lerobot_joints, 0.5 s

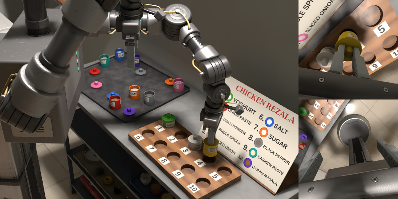R joints 146 1 -94 111 -60 50 -147, 316 24 498, 0 0 -100, 0 -100 0, 110. L joints 92 7 -114 73 -68 8 139, 583 99 123, 0 0 -100, -31 -95 0, 16. Torso joints 827. Base. Camera 418 -1132 1110, -4 83 -56, 100 4 0
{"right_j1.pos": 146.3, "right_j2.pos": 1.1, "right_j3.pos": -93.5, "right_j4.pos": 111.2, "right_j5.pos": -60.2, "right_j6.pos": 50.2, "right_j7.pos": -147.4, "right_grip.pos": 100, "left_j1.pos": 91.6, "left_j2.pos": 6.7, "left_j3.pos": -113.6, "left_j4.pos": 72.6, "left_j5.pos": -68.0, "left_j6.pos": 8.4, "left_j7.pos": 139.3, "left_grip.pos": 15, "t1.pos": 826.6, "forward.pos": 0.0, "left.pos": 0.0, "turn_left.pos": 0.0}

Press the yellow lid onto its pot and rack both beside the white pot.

{"right_j1.pos": 146.3, "right_j2.pos": 1.1, "right_j3.pos": -93.5, "right_j4.pos": 111.3, "right_j5.pos": -60.2, "right_j6.pos": 50.2, "right_j7.pos": -147.4, "right_grip.pos": 100, "left_j1.pos": 88.2, "left_j2.pos": 6.2, "left_j3.pos": -114.6, "left_j4.pos": 70.3, "left_j5.pos": -66.0, "left_j6.pos": 6.4, "left_j7.pos": 138.0, "left_grip.pos": 0, "t1.pos": 826.7, "forward.pos": 0.1, "left.pos": 0.0, "turn_left.pos": 0.0}
